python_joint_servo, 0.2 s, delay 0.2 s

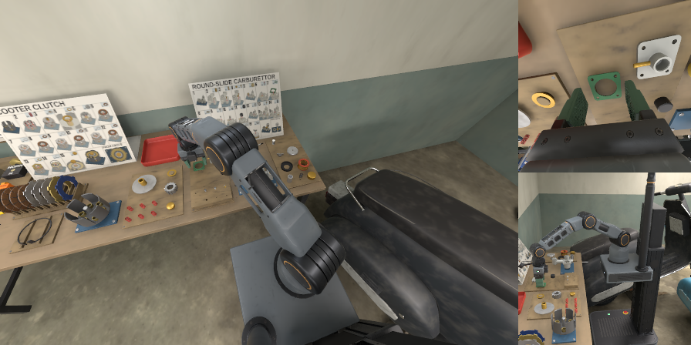R joints -27 54 65 0 62 28, 583 265 37, 0 0 -100, -2 -100 0, 61. Torso joints 459. Base. Head -17 54. Camera 10 145 650, 57 -17 -80, -29 -96 0
arm.servo_j([-0.467, 0.935, 1.129, 0.006, 1.079, 0.483])
arm.gripper.move(0.061)
torso.move(0.459)
base.move(0.000, 0.000, 0.000)
head.move(-0.295, 0.935)

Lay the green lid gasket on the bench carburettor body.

arm.servo_j([-0.466, 0.943, 1.139, 0.006, 1.061, 0.482])
